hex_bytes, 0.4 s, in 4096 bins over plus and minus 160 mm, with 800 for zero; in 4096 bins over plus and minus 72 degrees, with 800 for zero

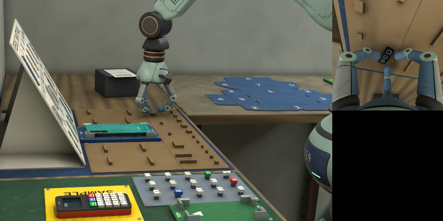R -19 425 1542, 0 100 1, -100 0 3, 34, tips 0 -25 133, 21 13 132, -22 12 133. Base. Camera 435, 1 26 96, 100 -6 0

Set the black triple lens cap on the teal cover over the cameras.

800802809800800800D3580083F8017CA7E37FE83C7DF806800800800
